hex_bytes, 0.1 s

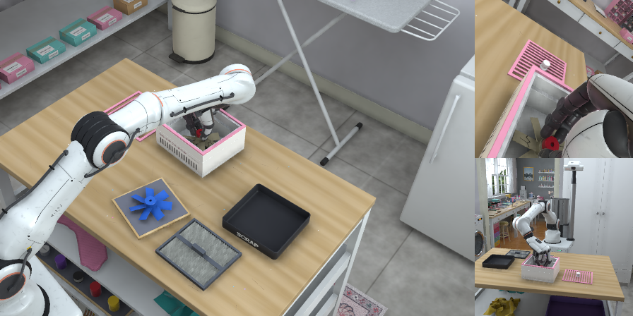R -42 1252 1329, 1 100 0, -61 1 79, 15, tips 22 48 176, 34 82 178, 8 87 178, -14 61 79, -31 59 72. Base. Camera 1318, 4 71 70, 100 -6 0

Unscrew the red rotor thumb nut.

7FE8067FF8087F76F9FF07F97DB80C80480F80680381480C800800800800800800800800800
